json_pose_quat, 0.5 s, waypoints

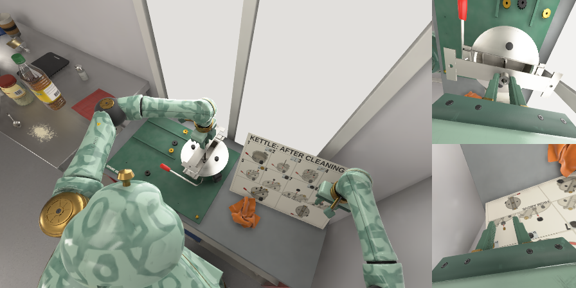R 531 -357 176, 2 -1 -100, -1 100 -1, 38. L 529 149 185, 0 0 -100, 100 -1 0, 22. Base. Camera 120 -118 966, 47 24 -85, 50 -87 2
{"right": {"position": [0.531, -0.357, 0.176], "rotation": [0.009, -0.003, 1.000, -0.006], "gripper": 0.038}, "left": {"position": [0.529, 0.149, 0.185], "rotation": [0.001, 0.710, 0.705, 0.000], "gripper": 0.022}, "base": [0.000, 0.000, 0.000]}

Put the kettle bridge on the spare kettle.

{"right": {"position": [0.531, -0.358, 0.176]}, "left": {"position": [0.530, 0.148, 0.143], "gripper": 0.000}}
